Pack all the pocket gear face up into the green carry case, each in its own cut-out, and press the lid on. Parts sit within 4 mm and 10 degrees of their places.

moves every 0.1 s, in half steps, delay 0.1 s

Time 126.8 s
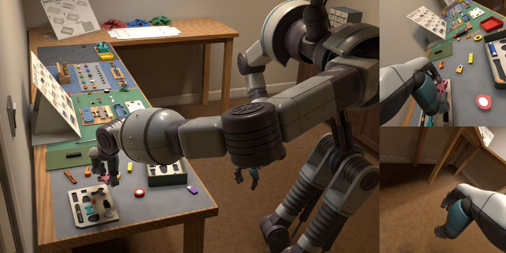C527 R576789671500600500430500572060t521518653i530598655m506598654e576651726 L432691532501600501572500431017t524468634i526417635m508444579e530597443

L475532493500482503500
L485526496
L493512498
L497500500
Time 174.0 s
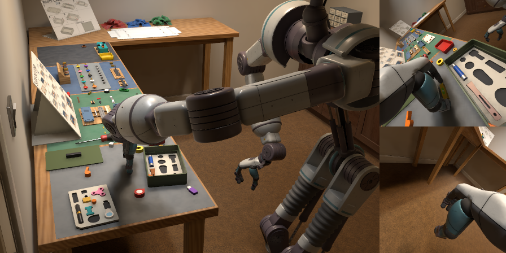C527 R576789671500600500430500572060t521518653i530598655m506598654e576652726 L449698573500600495507495400033t522479653i521405654m509446593e512600469

Lt500496500i501504500
Li501504500
Lt500496500i500504500
Lt500498500i500502500m500500499
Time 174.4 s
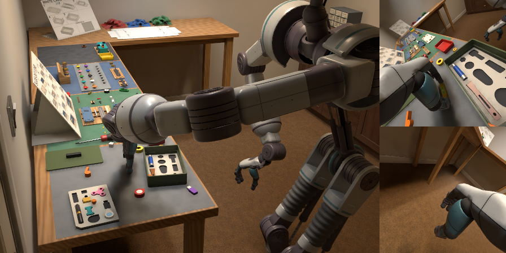C527 R576789671500600500430500572060t521518653i530598655m506598654e576652726 L449698573501600495507495400029t521477653i522407655m509446593e512599469

Lt500495499i500505499m500500497
Lt501491499i501508499m500501496
Lm500500496
Lt501490499i501509499m500500496
Li501510499m500500496
Lm500500496
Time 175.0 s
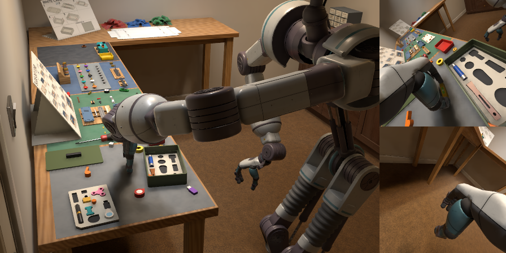C527 R576789671500600500430500572060t521518653i530598655m506598654e576652726 L449698573501600495507495400028t521475653i522408654m509446587e512599469

Lm500500496
hold
Lm500500496
L500498500
